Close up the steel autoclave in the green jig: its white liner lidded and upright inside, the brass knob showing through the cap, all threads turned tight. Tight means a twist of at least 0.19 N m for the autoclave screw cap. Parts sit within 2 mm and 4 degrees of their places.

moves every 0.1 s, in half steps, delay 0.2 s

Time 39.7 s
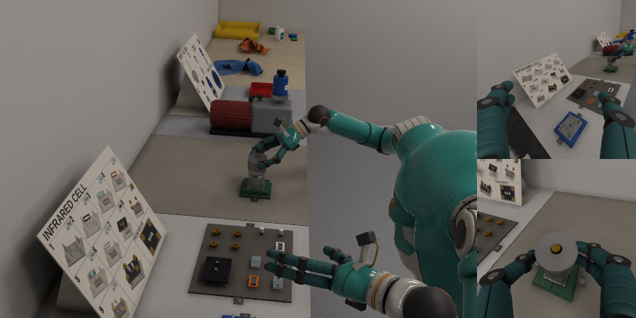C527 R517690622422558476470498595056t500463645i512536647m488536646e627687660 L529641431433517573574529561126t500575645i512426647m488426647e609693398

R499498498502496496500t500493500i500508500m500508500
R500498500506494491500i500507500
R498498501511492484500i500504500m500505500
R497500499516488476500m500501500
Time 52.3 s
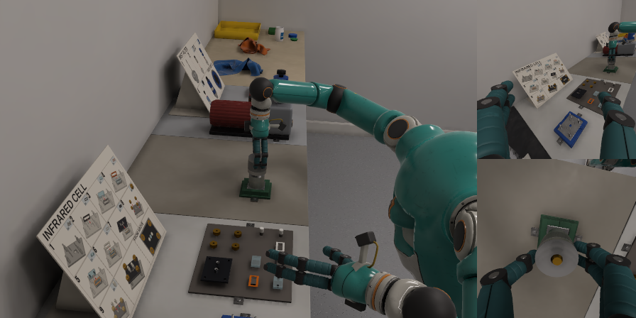C527 R516690623500600500503500400052t500465645i512534646m488534646e579649657 L529641431433517573574529561126t500575645i512426647m488426647e609693398

R501500502500610500500m500492499
R501500502500610500500
R501500502502610499500e500492500
R500500500502610499500
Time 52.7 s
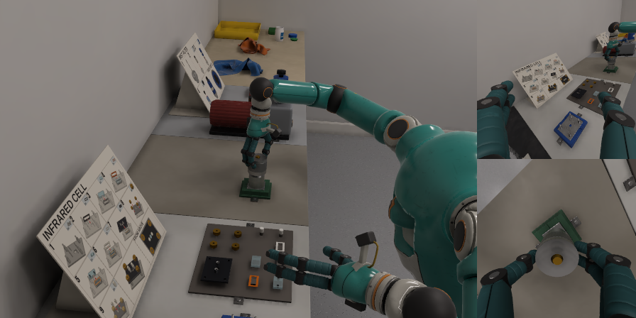C527 R516690623500600500423500436052t500465645i512534646m488534646e580649657 L529641431433517573574529561126t500575645i512426647m488426647e609693398

R500500500500610500500
R501500502500610500500
R501500502500610500500
R501500502502610499500
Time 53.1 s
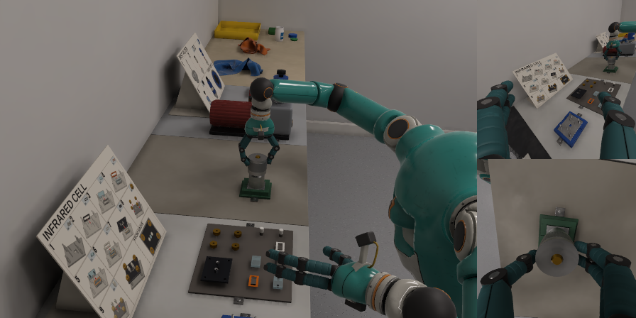C527 R516690622500600500401500513052t500465645i512534647m488534646e580648657 L529641431433517573574529561126t500575645i512426647m488426647e609693398

R501500502500610500500
R499500503500610500500
R499500503500610500500
R501500502500610500500
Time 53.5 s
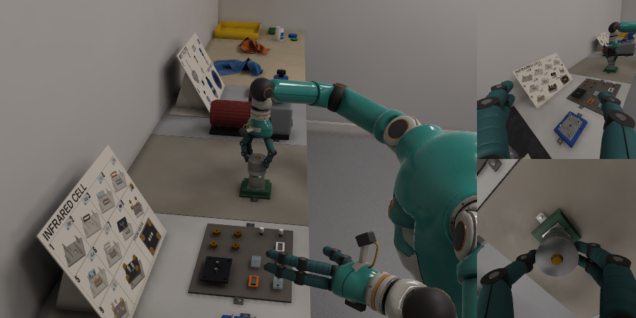C527 R516690622500600500442500581052t500465645i512534647m488534646e580648657 L529641431433517573574529561126t500575645i512426647m488426647e609693398

R501500502500608500500t500511498i500493499m500493499e500492500
R501500502500608500500
R501500502500610500500
R501500502500602500500
